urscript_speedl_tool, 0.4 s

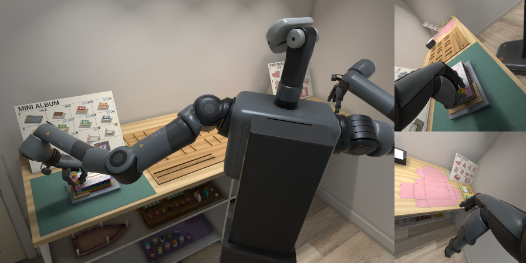R 653 508 1123, 0 100 0, 21 0 98, 96, tips 17 -13 122, 29 106 123, 6 107 125, -18 107 121. L -418 763 815, -1 100 2, -76 0 -65, 12, tips 17 -32 123, 25 -61 124, 6 -61 124, -13 -42 57. Base. Camera 847, 4 52 85, 100 -7 0

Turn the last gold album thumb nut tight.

speedl(in_tool([0.000, 0.000, 0.000, 0.00, 0.00, 0.00]), a=5) # right
rq_move(0) # right
set_thumb([0.000, 0.000, 0.000]) # right
set_index([0.000, 0.000, 0.000]) # right
set_middle([0.000, 0.000, 0.000]) # right
set_ring([0.000, 0.000, 0.000]) # right
speedl(in_tool([0.001, 0.002, 0.000, 0.02, 0.01, 0.85]), a=5) # left
rq_move(255) # left
set_thumb([0.000, 0.000, 0.000]) # left
set_index([0.000, 0.000, 0.000]) # left
set_middle([0.000, 0.000, 0.000]) # left
set_ring([0.000, 0.000, 0.000]) # left
set_base([0.000, 0.000, 0.000])
